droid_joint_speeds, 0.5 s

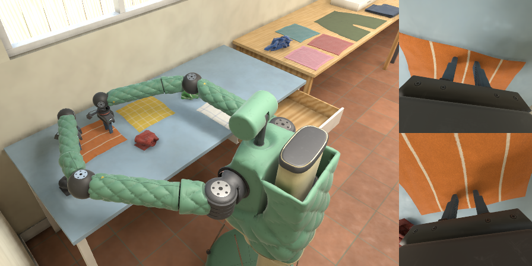R joints 99 4 -104 58 -76 83 -31, 956 125 818, 0 -1 -100, 99 -13 0, 35. L joints 95 37 -97 68 95 -88 -67, 983 324 814, 0 0 -100, 99 -13 0, 37. Torso joints 459. Base. Camera -353 895 2031, 48 -58 -66, -78 -63 -1

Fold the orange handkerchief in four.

[-0.01, 0.00, -0.01, 0.00, -0.01, -0.01, 0.00, 0.68, -0.01, 0.00, 0.00, -0.01, 0.00, 0.01, -0.01, 0.68, 0.000, 0.000, 0.000, 0.000]
